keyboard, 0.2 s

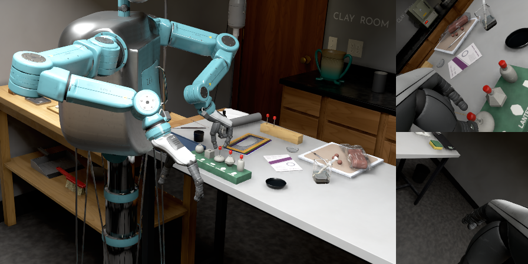R -18 607 1218, 0 100 1, 81 0 -58, 96, tips 15 -12 123, 21 106 124, 4 106 125. L 114 736 1836, -3 100 -1, -91 -3 -41, 12, tips 15 -28 125, 15 -66 126, 6 -44 74. Base. Camera 829, 1 35 94, 100 -4 0

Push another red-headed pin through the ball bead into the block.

L> d10 r15 w15 q1
